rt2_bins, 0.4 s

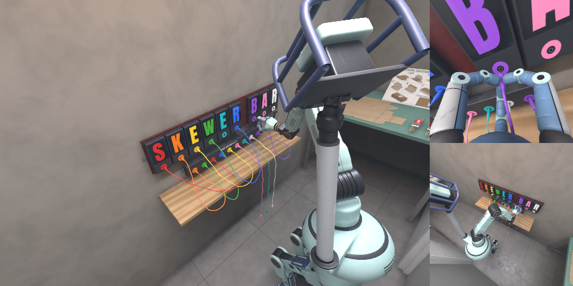R 589 -243 999, 100 -1 -7, -6 -60 -79, 6, tips 0 -10 131, 10 5 132, -10 6 133. Base. Camera -203 681 1661, 68 -47 -56, -62 -78 -10

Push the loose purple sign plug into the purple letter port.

0 146 128 128 127 133 118 214 128 128 128 128 128 128 128 128 128 128 128 128
